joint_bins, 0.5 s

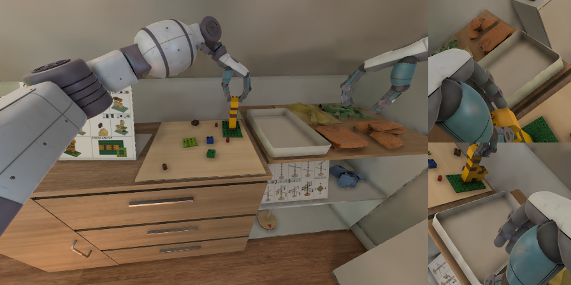R joints 123 62 -58 96 98 -83 -9, 758 -332 1091, 0 0 -100, 71 70 0, 45, tips 21 25 153, 30 90 154, 6 90 154. L joints 133 28 -80 66 116 -76 -44, 886 52 1038, 0 -2 -100, -14 99 -2, 28, tips 22 -32 153, 30 -81 154, 6 -80 155. Torso joints 286. Base. Camera 261 18 1250, 79 16 -59, 20 -98 0

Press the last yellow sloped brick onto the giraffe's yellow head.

128 128 128 128 128 128 128 97 128 128 128 128 128 128 128 128 128 130 127 130 125 128 124 129 100 128 135 128 128 119 128 128 119 128 128 128 128 128
